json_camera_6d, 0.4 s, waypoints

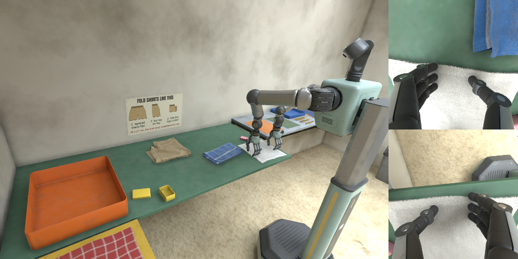R 658 139 1755, -6 91 40, 52 37 -77, 58, tips 0 -39 145, 23 37 147, 0 37 146, -23 37 146. L 454 175 1643, -6 92 39, -51 -37 78, 60, tips 0 39 145, 23 -38 147, 0 -38 147, -23 -39 147. Base. Camera 830, 7 -91 -42
{"right": {"position": [0.658, 0.139, 1.755], "rotation": [0.850, -0.164, 0.501, 0.523, 0.371, -0.767], "gripper": 0.058, "thumb": [0.000, -0.039, 0.145], "index": [0.023, 0.037, 0.147], "middle": [0.000, 0.037, 0.146], "ring": [-0.023, 0.037, 0.146]}, "left": {"position": [0.454, 0.175, 1.643], "rotation": [-0.858, 0.155, -0.490, -0.510, -0.367, 0.778], "gripper": 0.060, "thumb": [0.000, 0.039, 0.145], "index": [0.023, -0.038, 0.147], "middle": [0.000, -0.038, 0.147], "ring": [-0.023, -0.039, 0.147]}, "base": [0.000, 0.000, 0.000]}

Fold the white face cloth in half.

{"right": {"position": [0.659, 0.144, 1.756], "rotation": [0.850, -0.165, 0.501, 0.524, 0.366, -0.769], "gripper": 0.052, "thumb": [0.000, -0.032, 0.144], "index": [0.023, 0.034, 0.147], "middle": [0.000, 0.034, 0.147], "ring": [-0.023, 0.034, 0.147]}, "left": {"position": [0.454, 0.179, 1.645], "rotation": [-0.858, 0.155, -0.489, -0.510, -0.364, 0.779], "gripper": 0.053, "thumb": [0.000, 0.032, 0.144], "index": [0.023, -0.034, 0.147], "middle": [0.000, -0.034, 0.147], "ring": [-0.023, -0.035, 0.147]}, "base": [0.000, 0.000, 0.000]}
